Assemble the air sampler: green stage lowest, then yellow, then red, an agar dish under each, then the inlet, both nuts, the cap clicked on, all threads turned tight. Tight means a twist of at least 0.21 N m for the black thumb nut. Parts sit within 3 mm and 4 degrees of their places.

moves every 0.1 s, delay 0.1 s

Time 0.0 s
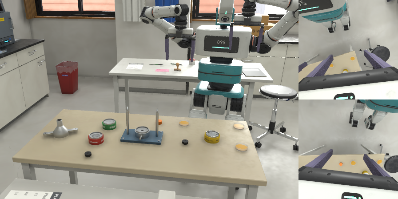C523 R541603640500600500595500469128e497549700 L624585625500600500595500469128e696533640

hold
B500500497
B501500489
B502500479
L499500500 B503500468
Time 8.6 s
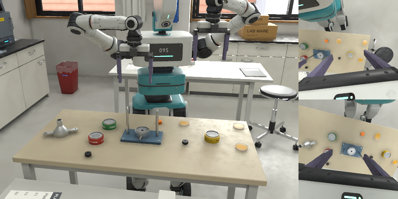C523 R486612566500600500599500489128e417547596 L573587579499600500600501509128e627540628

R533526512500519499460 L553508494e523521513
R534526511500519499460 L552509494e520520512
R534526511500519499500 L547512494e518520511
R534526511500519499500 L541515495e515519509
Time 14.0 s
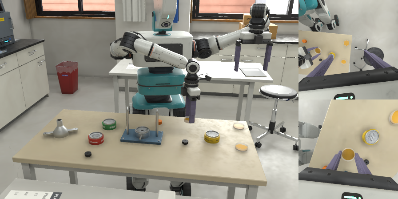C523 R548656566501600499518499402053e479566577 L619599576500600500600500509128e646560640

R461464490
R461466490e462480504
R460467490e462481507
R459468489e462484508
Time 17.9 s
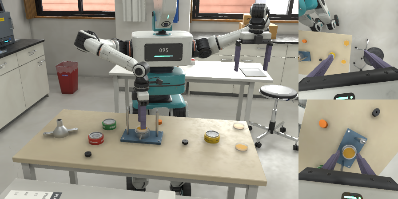C523 R491656553500600499518499402069e426565580 L619599576500600500600500509128e646559641

R487486542e479486518
R485495545501500500522e479490518
R479502543
R472504539
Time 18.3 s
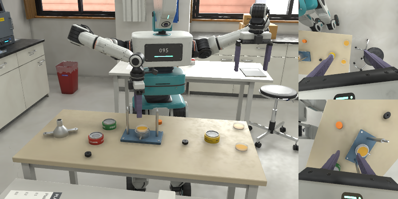C523 R485651571500600499518499402069e418560587 L619599576500600500600500509128e646560640

R463504528
R456504516
R452505505e457527537
R451506497e461532538
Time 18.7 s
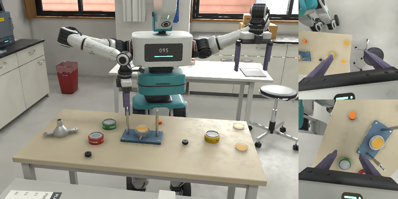C523 R469653581501600499518499402091e401564599 L619598576500600500600500509128e646560641

R455510494e469533535
R461514493e478529529
R473517495
R486518497 L500500500
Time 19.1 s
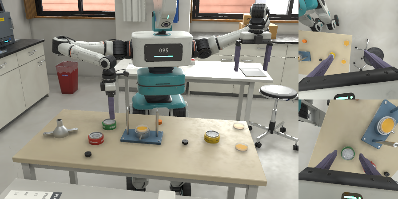C523 R451658578501600500518500402091e387578615 L619598576500600500600500509128e646560641

R495512499
R499505499
hold
R500500500
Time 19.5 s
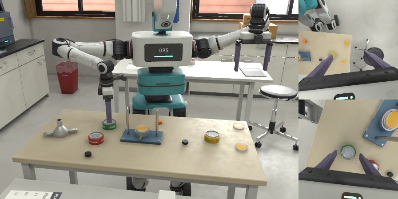C523 R449662578500600500518500402091e386581616 L619599576500600500600500509128e646559641

R500501500
R500508500
R499516500
R499520500e500509497
R500519500e500511497
